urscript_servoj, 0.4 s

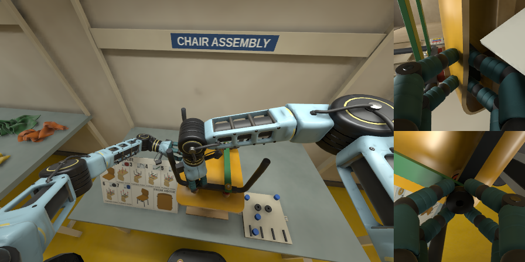R joints 102 12 -101 109 -81 78 68, 346 35 1058, 0 0 -100, -90 -44 1, 10, tips 19 -13 131, 19 13 131, -19 13 131, -19 -13 131. L joints 56 36 -82 55 -19 73 61, 512 88 979, -11 -98 -17, 10 16 -98, 1, tips 18 10 130, 19 -7 130, -19 -7 131, -19 11 130. Torso joints 798. Base. Camera 137 8 1502, 72 6 -70, 8 -100 0
servoj([1.7787, 0.2074, -1.7666, 1.8952, -1.4220, 1.3671, 1.1939]) # right
rq_move(233) # right
set_thumb([0.019, -0.013, 0.131]) # right
set_index([0.019, 0.013, 0.131]) # right
set_middle([-0.019, 0.013, 0.131]) # right
set_ring([-0.019, -0.013, 0.131]) # right
servoj([0.9764, 0.6258, -1.4313, 0.9575, -0.3317, 1.2709, 1.0662]) # left
rq_move(253) # left
set_thumb([0.018, 0.010, 0.130]) # left
set_index([0.019, -0.007, 0.130]) # left
set_middle([-0.019, -0.007, 0.131]) # left
set_ring([-0.019, 0.011, 0.130]) # left
set_torso([0.798])
set_base([0.000, 0.000, 0.0000])

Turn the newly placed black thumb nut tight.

servoj([1.7781, 0.2112, -1.7687, 1.8982, -1.4234, 1.3611, 1.2992]) # right
rq_move(255) # right
set_thumb([0.019, -0.002, 0.126]) # right
set_index([0.019, -0.005, 0.122]) # right
set_middle([-0.019, -0.004, 0.123]) # right
set_ring([-0.019, 0.003, 0.122]) # right
servoj([0.9813, 0.6319, -1.4349, 0.9681, -0.3381, 1.2620, 1.0718]) # left
rq_move(255) # left
set_thumb([0.018, -0.016, 0.114]) # left
set_index([0.020, 0.024, 0.110]) # left
set_middle([-0.018, 0.027, 0.107]) # left
set_ring([-0.018, -0.030, 0.092]) # left
set_base([0.000, 0.000, -0.0002])
